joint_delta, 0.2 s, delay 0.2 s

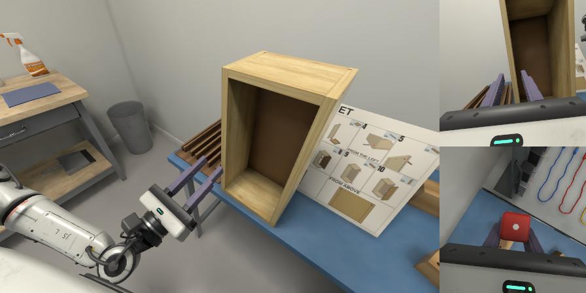R joints 103 38 -116 30 -94 84 -100, 601 -597 171, 3 -42 -91, -100 -3 -2, 42. L joints 52 63 -115 137 -77 -75 115, 414 144 169, 92 -35 18, -36 -93 0, 44. Torso joints 396. Base. Camera 149 27 503, 70 24 -68, 33 -94 0

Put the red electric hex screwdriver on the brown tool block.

R502515501528498490517490 L500500500500499500501500 B500500500
